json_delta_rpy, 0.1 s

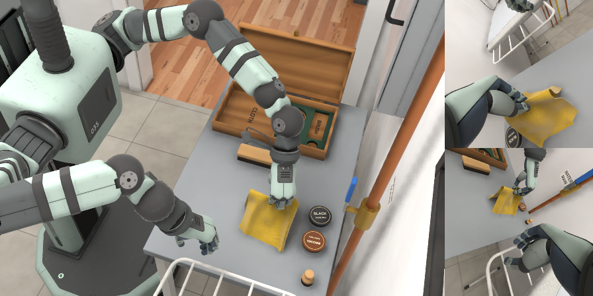R 459 -234 174, -18 -10 -98, 86 47 -21, 30, tips 13 18 105, 17 61 106, 3 61 105, -11 61 102. L 581 -41 111, -9 7 -99, -37 92 10, 0, tips 12 -30 106, 18 -42 105, 3 -44 106, -11 -38 102. Base. Camera 659 -640 1049, -20 59 -78, 94 33 1

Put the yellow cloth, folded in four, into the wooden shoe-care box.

{"left": {"position": {"x": 0.5, "y": 2.2, "z": 4.3}, "rotation": {"roll": 1.1, "pitch": 0.8, "yaw": 6.4}}}
